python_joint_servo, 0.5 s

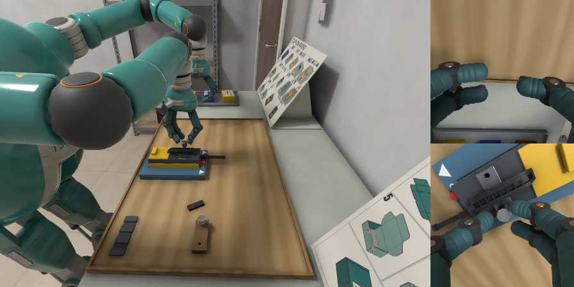R joints 103 30 -68 95 87 -94 -70, 441 37 97, 0 0 -100, -91 42 0, 16, tips 0 -17 146, 12 16 146, -12 16 147. L joints 108 80 -86 112 -80 80 -126, 461 258 115, 0 0 -100, -100 0 0, 25, tips 0 21 129, 12 -20 131, -12 -20 130. Torso joints 436. Base. Camera 553 -517 430, -4 84 -54, 100 4 -2
right.servo_j([1.792, 0.532, -1.193, 1.653, 1.527, -1.647, -1.219])
right.gripper.move(0.016)
right.move_thumb(0.000, -0.017, 0.146)
right.move_index(0.012, 0.016, 0.146)
right.move_middle(-0.012, 0.016, 0.147)
left.servo_j([1.879, 1.390, -1.507, 1.951, -1.390, 1.394, -2.193])
left.gripper.move(0.025)
left.move_thumb(0.000, 0.021, 0.129)
left.move_index(0.012, -0.020, 0.131)
left.move_middle(-0.012, -0.020, 0.130)
torso.move(0.436)
base.move(0.000, 0.000, 0.000)

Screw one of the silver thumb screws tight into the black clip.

right.servo_j([1.796, 0.524, -1.208, 1.642, 1.528, -1.632, -2.316])
right.gripper.move(0.017)
right.move_thumb(0.000, -0.018, 0.146)
right.move_middle(-0.012, 0.017, 0.147)
left.servo_j([1.875, 1.387, -1.510, 1.948, -1.391, 1.391, -2.194])
left.move_index(0.012, -0.021, 0.130)
left.move_middle(-0.012, -0.021, 0.130)
torso.move(0.437)
